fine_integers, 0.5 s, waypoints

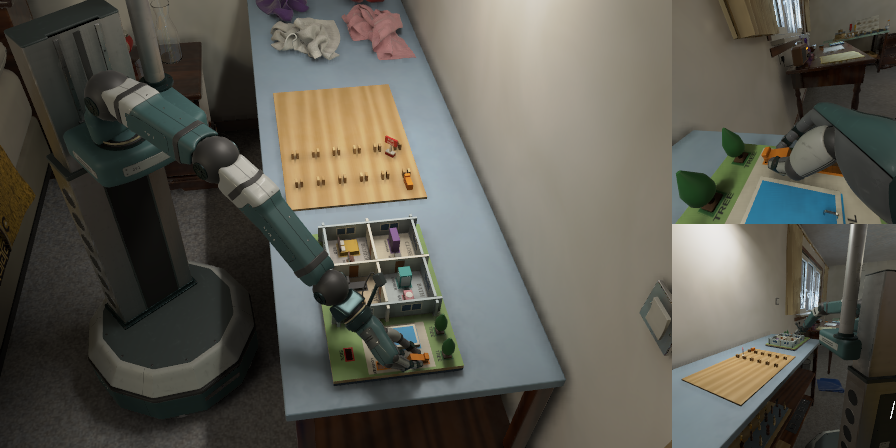R 893 159 36, 49 63 -61, 78 -62 -1, 4, tips 16 33 124, 16 59 125, 7 45 63. Base. Camera 1306 -474 1214, -50 48 -72, 69 73 0
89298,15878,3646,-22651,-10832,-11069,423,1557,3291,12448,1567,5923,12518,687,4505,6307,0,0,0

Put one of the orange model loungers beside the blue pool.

89605,16132,3636,-22671,-10795,-11100,0,1610,4053,12238,1651,5263,12361,684,4505,6293,0,0,4
